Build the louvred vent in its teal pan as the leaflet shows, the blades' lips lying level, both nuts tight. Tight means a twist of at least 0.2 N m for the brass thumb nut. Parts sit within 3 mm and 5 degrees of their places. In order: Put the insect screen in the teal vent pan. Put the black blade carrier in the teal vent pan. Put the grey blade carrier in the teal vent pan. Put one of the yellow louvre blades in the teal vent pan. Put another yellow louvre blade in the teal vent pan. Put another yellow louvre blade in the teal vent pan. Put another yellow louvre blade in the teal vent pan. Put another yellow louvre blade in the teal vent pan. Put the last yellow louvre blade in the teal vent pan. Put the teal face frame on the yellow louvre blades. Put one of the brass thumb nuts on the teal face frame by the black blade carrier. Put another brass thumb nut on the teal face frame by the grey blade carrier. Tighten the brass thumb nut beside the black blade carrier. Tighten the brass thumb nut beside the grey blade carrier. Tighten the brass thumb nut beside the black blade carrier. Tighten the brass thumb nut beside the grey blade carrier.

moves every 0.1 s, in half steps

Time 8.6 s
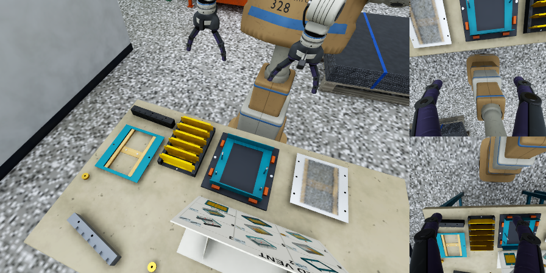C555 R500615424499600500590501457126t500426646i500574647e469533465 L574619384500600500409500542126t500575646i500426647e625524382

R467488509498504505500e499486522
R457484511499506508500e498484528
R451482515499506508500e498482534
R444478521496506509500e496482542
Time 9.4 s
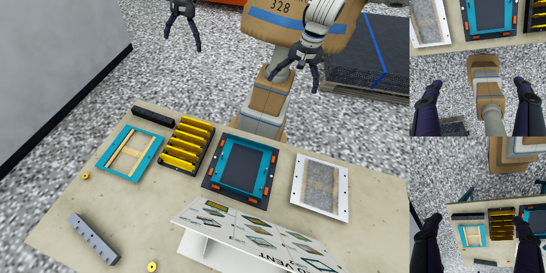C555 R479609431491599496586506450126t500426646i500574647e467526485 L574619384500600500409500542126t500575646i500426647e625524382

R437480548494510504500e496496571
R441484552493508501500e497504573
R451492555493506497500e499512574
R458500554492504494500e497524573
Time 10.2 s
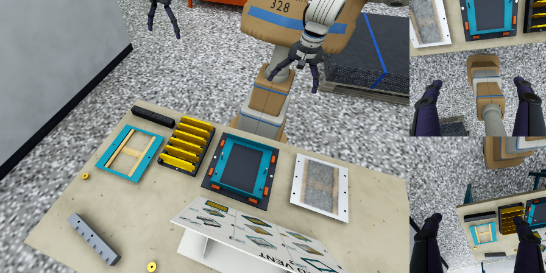C555 R458610451500598481583490445126t500426646i500574647e466537517 L574619384500600500409500542126t500575646i500426647e625524382

R518540513485484484500e491566535
R530542501486478483500e488566521
R541544488486472483500e485568509
R549542474483466484500e483572494
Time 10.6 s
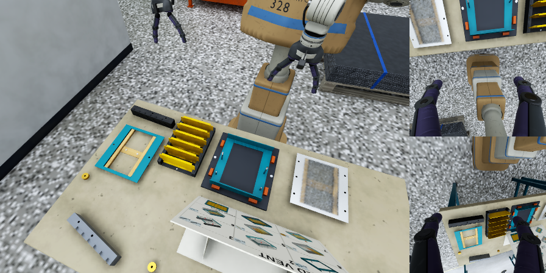C555 R464620451517595472588473461126t500426646i500574647e463552523 L574619384500600500409500542126t500575646i500426647e625524382

R557538462482462487500e480572480
R562532456481458489500e479562469
R565524453482454492500e481554459
R568518452484450497500e480548447
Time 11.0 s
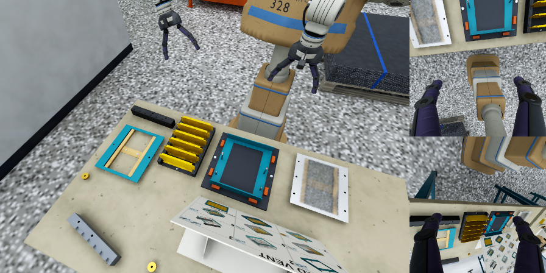C555 R475626443532589468592463489126t500426646i500574647e460565517 L574619384500600500409500542126t500575646i500426647e625524382

R565512453484448502500e482532439
R559506457485450504500e482512437
R555504461488448508500e487498432
R544500470490450513500e492488435
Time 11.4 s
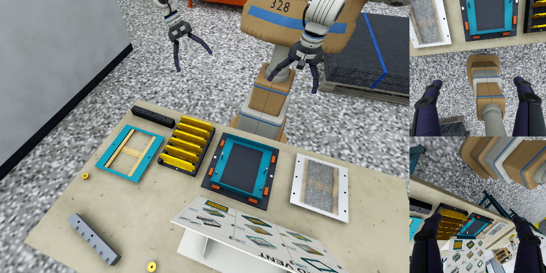C555 R489630432544586474588466534126t500426646i500574647e456569504 L574619384500600500409500542126t500575646i500426647e625524382

R536496474491452516500e492482435
R527496479493454516500e495472438
R516494485494456519500e501466444
R505492489495460522500e505456450
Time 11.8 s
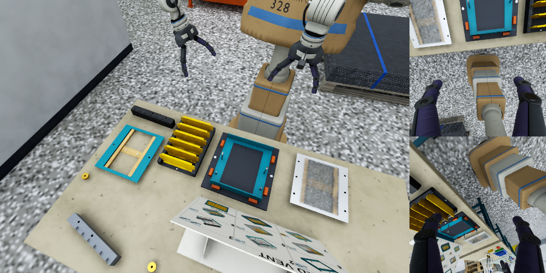C555 R495630427540590483574479564126t500426646i500574647e455563491 L574619384500600500409500542126t500575646i500426647e625524382

R496490494498462523500e505450454
R488488497498468523500e511450461
R483488499498472523500e511452470
R478486501501474522500e513454471
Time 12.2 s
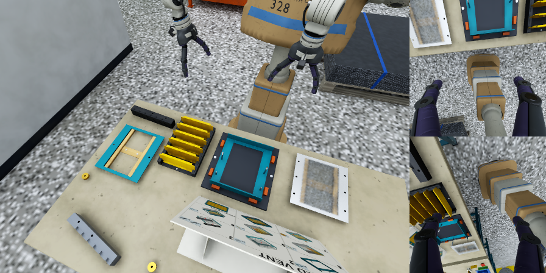C555 R491628426528596491558491581126t500426646i500574647e457553484 L574619384500600500409500542126t500575646i500426647e625524382

R475484502502478521500e513456475
R476484505503484519500e513462482
R476484505503486519500e513462486
R479486504502488516500e512470488
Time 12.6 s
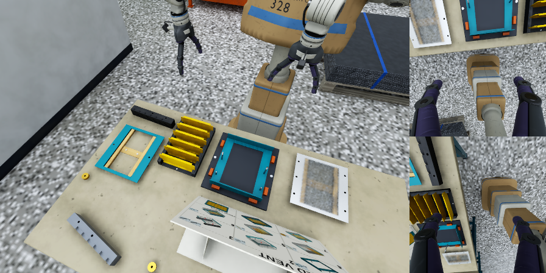C555 R485625427515599495547497588126t500426646i500574647e460544480 L574619384500600500409500542126t500575646i500426647e625524382

R483486503501490512500e510476492
R487488505500494509500e508484493
R492492503501496507500e505488494
R497494503e503494493
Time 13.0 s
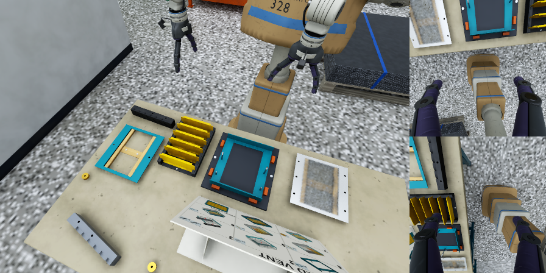C555 R481624427509600496542500591126t500426646i500574647e461540480 L574619384500600500409500542126t500575646i500426647e625524382

Re502496495
hold
hold
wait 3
R506494501
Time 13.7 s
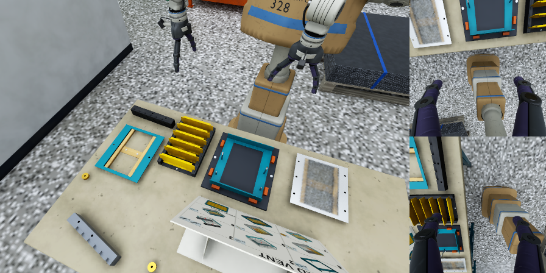C555 R481624427508600497542500591126t500426646i500574647e462539480 L574619384500600500409500542126t500575646i500426647e625524382

R507494503
hold
R504496502
hold
Rt500501500i500499500 Lt500499500i500501500
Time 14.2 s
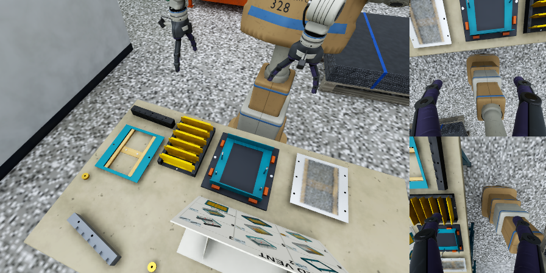C555 R481623427508600497542500591126t500426646i500574647e462539480 L574619384500600500409500542126t500575646i500426647e625524382

R513504495t500512500i500488500 L505504498500490500500t500488500i500512500
R529512485 L510516493502476501500i500512500
R551524470t500511499i500489499 L517530486502458501500t500489500i500511500
R571534455t500507499i500490499 L523544478504442502500t500493500i500511500
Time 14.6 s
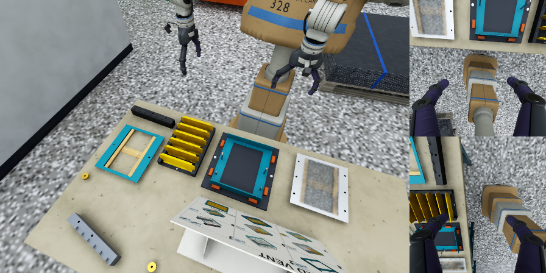C555 R489627423508600497542499591105t500439646i500560647e463539474 L576624382500600501402500521106t500561646i500439647e626527379

R584542446t500506500i500489500 L525550474503432503500t500494500i500511500
R590546442t500505500i500488500 L525554474503428503500t500495500i500511500
R591548445t500506500i500488500e547522405 L523552478504428502500t500494500i500511500
R593550445497500501500t500507500i500488500 L525554478504426502500t500493500i500511500
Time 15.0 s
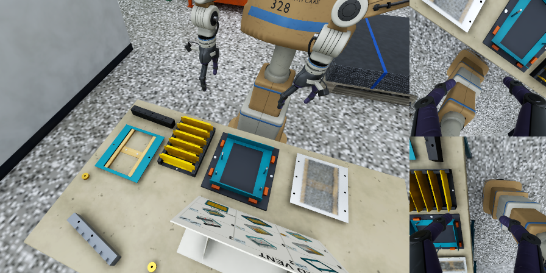C555 R507638410508600497542499591083t500446646i500546647e471543453 L580636376497600504405499468085t500554646i500453647e630538371

R591548445t500508500i500488500 L525552478504428502500t500492500i500511500
R593548441t500508500i500495500 L526554477504428502500t500492500i500510500
R590548442t500508500i500495500 L524552476504428502500t500492500i500505500e525544478
R580542449t500508500i500497500 L523548478503432503500t500492500i500504500
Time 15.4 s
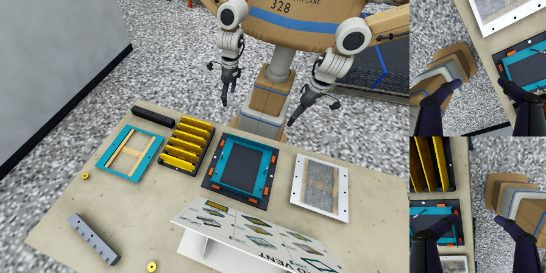C555 R526649398507600497542499591065t500456646i500538647e486551435 L585648370494600505435499424065t500544646i500462647e636548365

R564534461t500508500 L519540482501442503500t500492500
R547524473t500502500i500491499 L514530489502456501500t500501499i500504499
R526512486t500513498i500477495 L507516494500474500500t500493499i500516497
R509502495t500506499i500493499 Lt500499500i500501500
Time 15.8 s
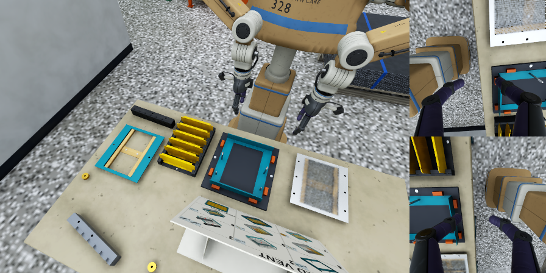C555 R535654392507600497542500591041t500466645i500524644e496557428 L588654367492600504459500409050t500538646i500471646e639555363

Rt500501500i500507501 Lt500489499i500510498
Lt500499500i500492501
hold
R501498503
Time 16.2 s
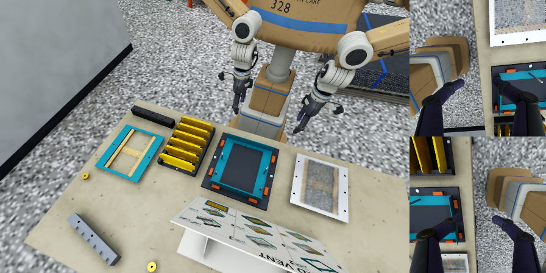C555 R535654392507600496542500591054t500464646i500535646e496557428 L588654368492600503458500409052t500535646i500467646e639555363

hold
R498498504 L500496504
L500494504
R498498504
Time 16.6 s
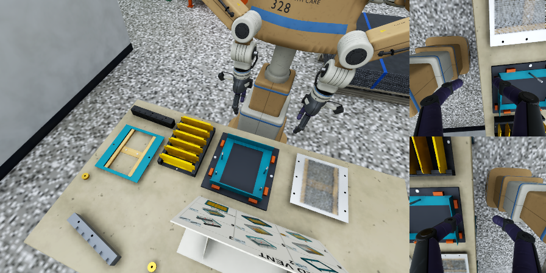C555 R534654392507600496542500591055t500464646i500535646e496557428 L588653368492600503458500409054t500536646i500465646e639554363

hold
L501498503
B501501500
B504506501
B509515502
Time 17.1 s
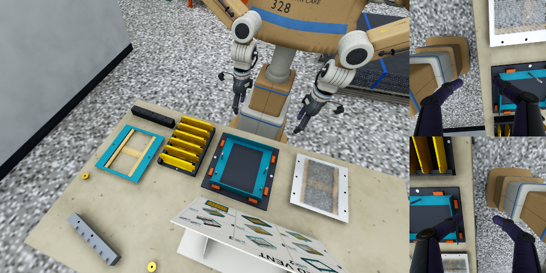C555 R535654391508600496542500591055t500464646i500535646e497557427 L588653367492600503458500409054t500536646i500465646e640554362

B515525503
B522534504
B527542505
B530548506
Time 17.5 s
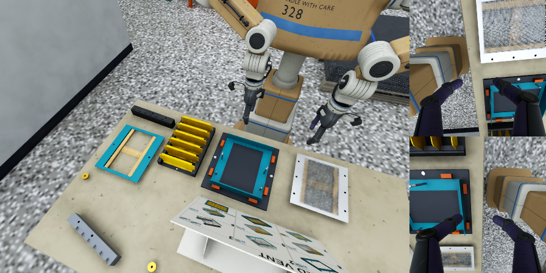C555 R543654379507600496541500591055t500464646i500535646e507557412 L596653355492600503459500409054t500536646i500465646e650554349

B533553506
B534556507
B535557507
B534554507
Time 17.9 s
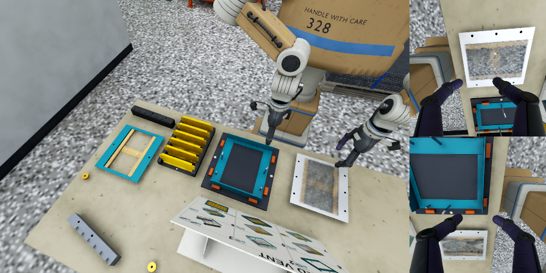C555 R562654353508600497539500592055t500464646i500535646e522557387 L616653330492600503461500408054t500536646i500465646e668554327

B531550506
L498496505500500500500 B528545505
B524537505
B518528504
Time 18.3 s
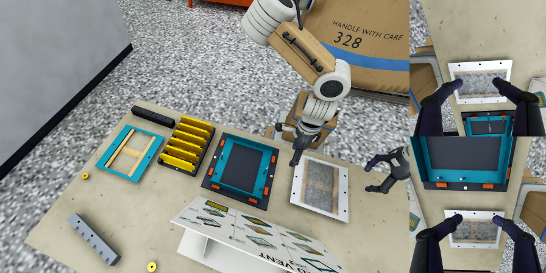C555 R577654333507600497537500593055t500464646i500535646e536557367 L631653311491600503463500407054t500536646i500465646e682554309

L498496505 B511519502
hold
hold
hold
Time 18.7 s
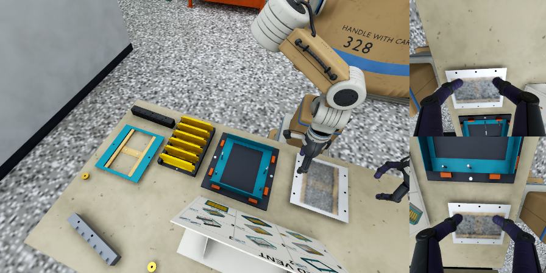C555 R580654328507600497537500593055t500464646i500535646e539557362 L635653307492600503463500407054t500536646i500465646e686554305

hold
hold
hold
hold
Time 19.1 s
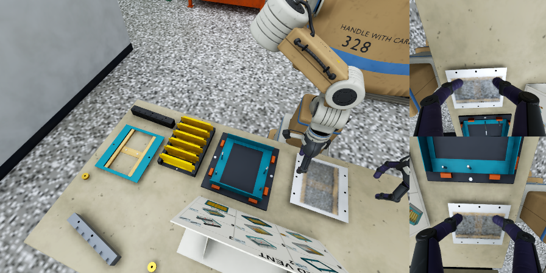C555 R580654328508600497537500593055t500464646i500535646e540557362 L634653307492600503463500407054t500536646i500465646e686554305

hold
hold
R501506503e496528500 L499506502e506530496
R501524503e488562501 L501524503e512568492
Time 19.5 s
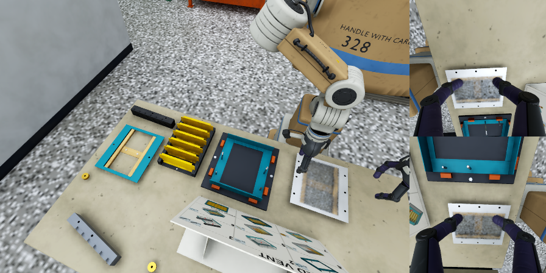C555 R580654328508600496537501593055t500464646i500535646e539559362 L634654307491600503463500407054t500536646i500465646e687556305

R498540504e488582501 L503540503e514592493
R499542502e491582500 L501542503e509590495
R501538503e495576502 L501536503e508582497
R501522503e497558501 L499522502e504564500
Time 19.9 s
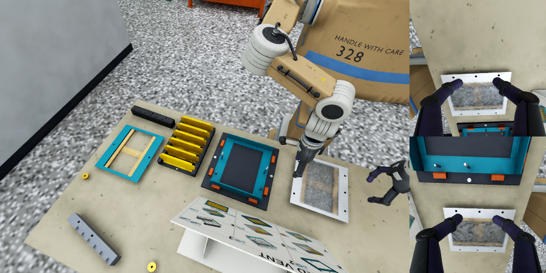C555 R580664328508600497537500593055t500464646i500535646e537576363 L634663307492600503463500407054t500536646i500465646e690575303

Re499534502 Le500540500
L501498503
hold
hold
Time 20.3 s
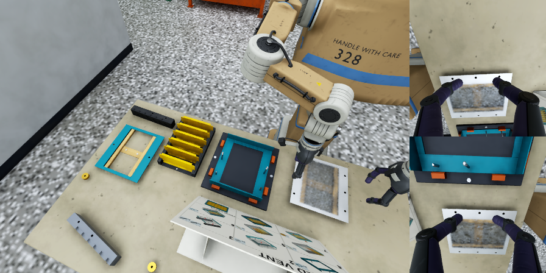C555 R580665328508600497537500593055t500464646i500535646e536580363 L634664307492600503463500407054t500536646i500465646e691580303

R502514505e505502498 L498516505e491504500
R504530506e508506497 L496532509e488508501
R504546506e510520498 L494548513e481522503
R504554506e510532498 L492558514500498500500e480534506
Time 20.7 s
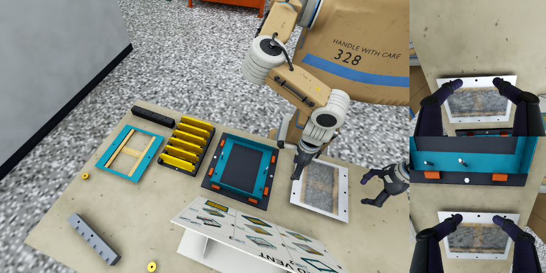C555 R581671329507600497537500593055t500464646i500535646e538582363 L634670308492600503463500407054t500536646i500465646e688582304

R506552505501498498500 L492554512
R507544503 L494546508
R506532501 L495534506
R505528502 L495528506
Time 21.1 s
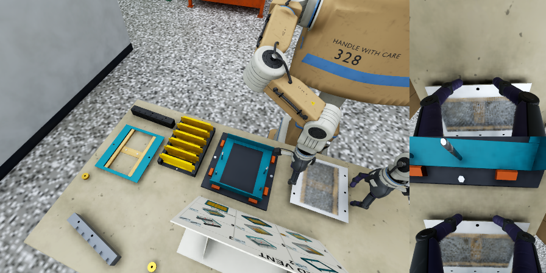C555 R582681329508600498536499593055t500464646i500535646e540588362 L632681310492600504464500407054t500536646i500465646e685589305

R504514502 L496514505
hold
R499498502 L501498503
hold
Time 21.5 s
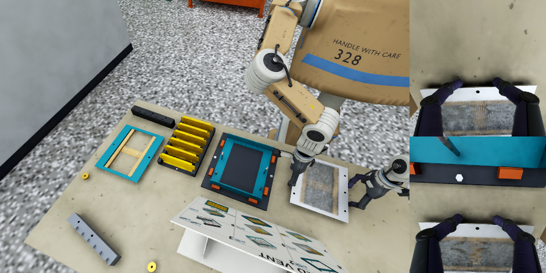C555 R582683329508600497536499593055t500464646i500535646e541589362 L631683310492600503464500407054t500536646i500465646e685590305

hold
hold
R504496502 L498496504
R509496500 L493496506
R512498497 L488498508
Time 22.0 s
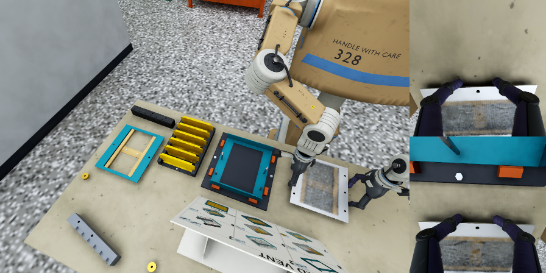C555 R583683329508600498536499593055t500464646i500535646e541589362 L631683310492600503464500407054t500536646i500465646e684590306

R514498498 L485498509
R519496497498500499500 L482496510
R519496497 L481496509
R520496496t500499501
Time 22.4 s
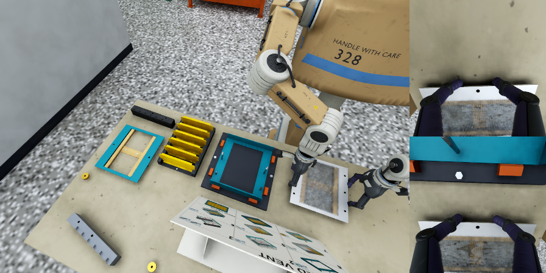C555 R583683328506600498537500593055t500464646i500535646e543590361 L631684310493600503464500407054t500536646i500464646e683590306

R521496496 L480496511t500501501
R521490496 L480490511
R521480496 L480480511i500500501
R522466495 L480466511t500501500
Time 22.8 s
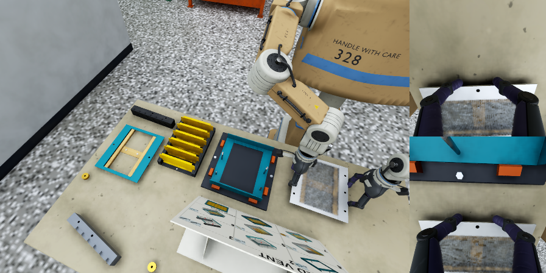C555 R583682328506600498537500593055t500464646i500535646e543589361 L630682310494600503464500407055t500536646i500465646e683589306

R521454496 L481454513
R523444497i500501501 L481444513
R523438497 L480438511i500499500
R521440496 L481438509
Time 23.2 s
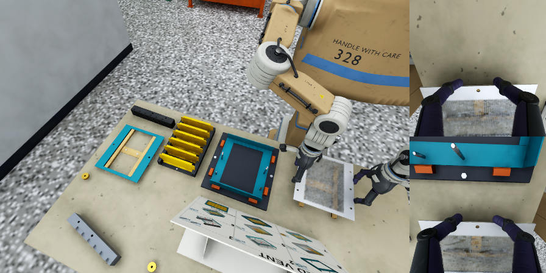C555 R583672328506600497537500593055t500464647i500535647e541583361 L630673310494600502464500407055t500536646i500465647e684584305

R521448496 L482448511
R521464496t500500499i500501500 L480464511
L480480511
R521490496
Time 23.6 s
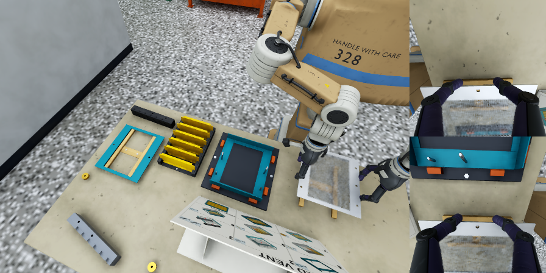C555 R583666328506600498537500593055t500464646i500535647e540579361 L631666310494600502464500407055t500536646i500465647e684580304

hold
hold
hold
Ri500501499 Li500498499 B501497500
B502489500
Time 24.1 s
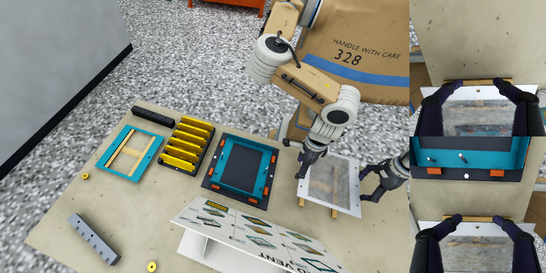C555 R583666328506600498537500593055t500464646i500535647e540579361 L630666310494600502464500407055t500536646i500465647e684580304

Rt500500501 B503478500
B504465501
B505455501
B506447500
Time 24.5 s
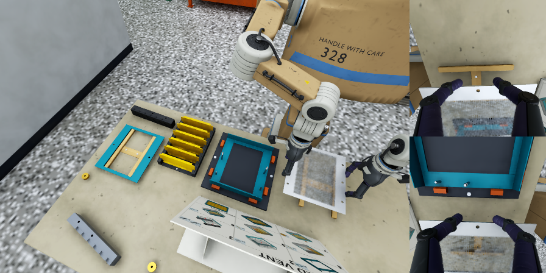C555 R569666332506600498537500593055t500464646i500535646e526579365 L617666314494600503465500407055t500536646i500465646e670580308

Ri500501501 B508440500
Li500498501 B508436500
L482494510 B508434501
B508436501
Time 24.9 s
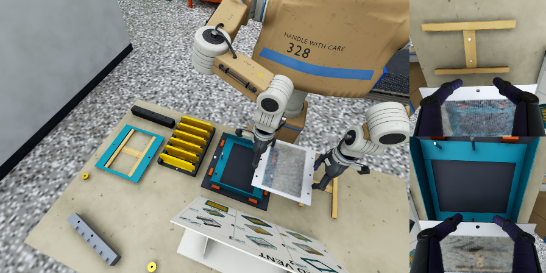C555 R544666339506600498537500593055t500464646i500536647e501579372 L591666321494600503465500406055t500536646i500464646e645580315

Lt500500499 B508440500
Rt500500499 B507446500
B505454500
Lt500501500i500499500 B504464500
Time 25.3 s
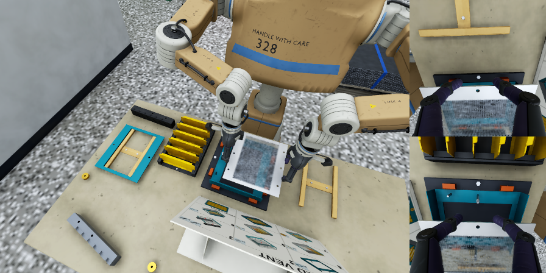C555 R521666345506600498536500593055t500464646i500536647e478579377 L568666327494600503465500406055t500536645i500464647e623580321

Rt500499500 B503476500
Lt500501501 B501489500
hold
hold
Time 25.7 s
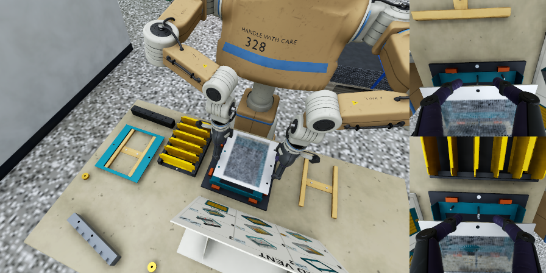C555 R515666346506600498537500593055t500464646i500536647e472579379 L563666328494600503465500406055t500536646i500464647e617580323

hold
hold
Rt500499501 Li500499500
hold
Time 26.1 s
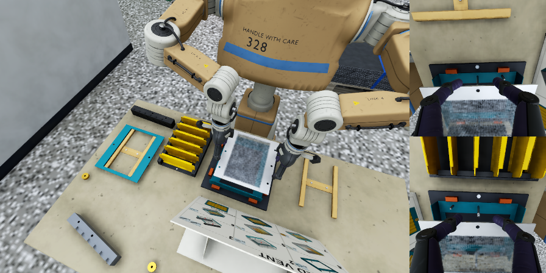C555 R515666346506600498537500593055t500464646i500536647e472579379 L563666328494600503465500406055t500536646i500464647e617580323

hold
hold
hold
hold
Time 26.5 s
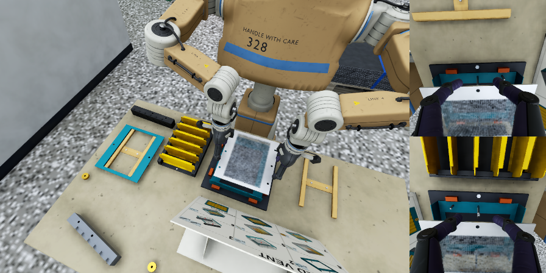C555 R515666346506600498537500593055t500464646i500536647e472579379 L563666328494600503465500406055t500536646i500464647e617580323

R513502499 L473500516
R506510505i500500499 L465508519
R506508505 L466508517500502504500
Rt500499499 L474500514
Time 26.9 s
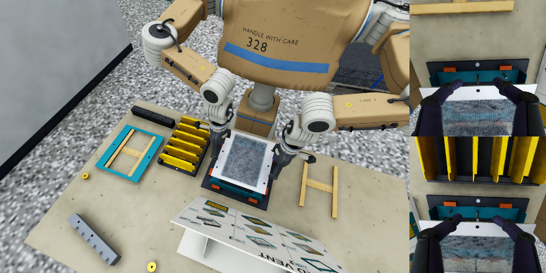C555 R513668348506600498537500593055t500464647i500535646e470580380 L561668329494600502465500406055t500536646i500464647e614581323

Rt500500499i500501500
hold
hold
hold
hold
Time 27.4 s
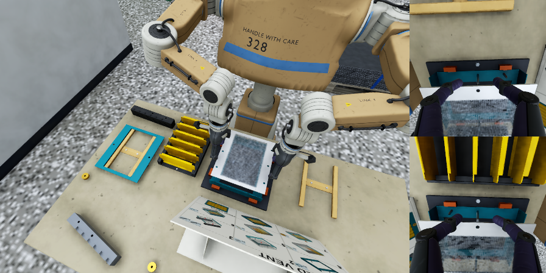C555 R513668348506600498537500593055t500464646i500535646e470580380 L560668329494600502465500407055t500536646i500464647e614581323

R521498496i500501501 L482496511
R523502497t500499501 L482500511
R523504497 L482504511
R521504496 L482504511i500499501
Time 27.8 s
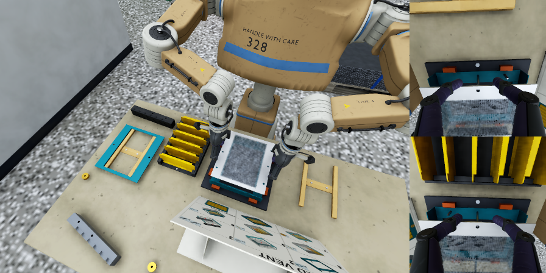C555 R513670348506600498537500593055t500464646i500535647e470581380 L560670330494600502465500407055t500536646i500464647e614582323

R521502496 L482504511
R521502496 L482504511
R521500496 Lt500501500
Li500499500
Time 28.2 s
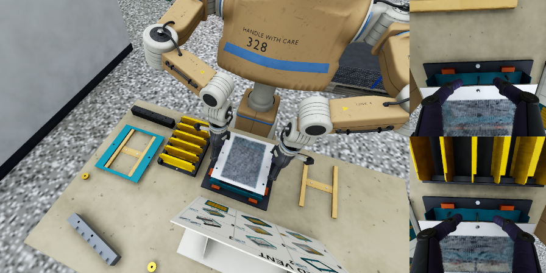C555 R513671348506600498537500593055t500464646i500535647e470582380 L561671330494600502464500407055t500536646i500465647e614583323

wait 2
R521498496i500501500 L481498509
R522508495 L481508509i500499499
R522516495t500500499 L480516511
R521518496 L480516511
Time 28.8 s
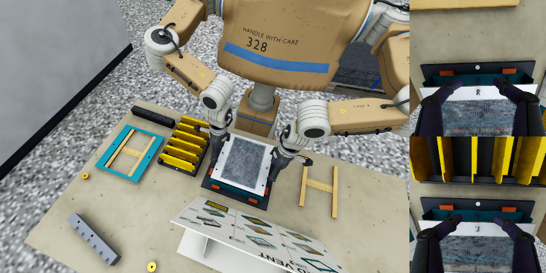C555 R513674348506600498537500593055t500464646i500535647e471584380 L560674329494600502464500407055t500536646i500465646e614585324

R521514496 L482514511
R522512495 L482512511i500498500
R521512496 L482510511
R523510497t500500501 L480510511
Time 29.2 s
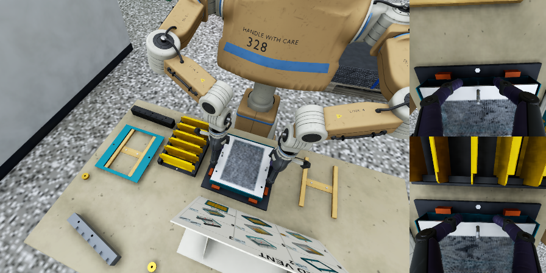C555 R513678348506600498537500593055t500464645i500536647e471586380 L560678329494600502464500407055t500536646i500465646e613587324

R522510495 L480510511
R522510495 L482510511i500498501
R523508497 L482508511
R523502497 Lt500500501
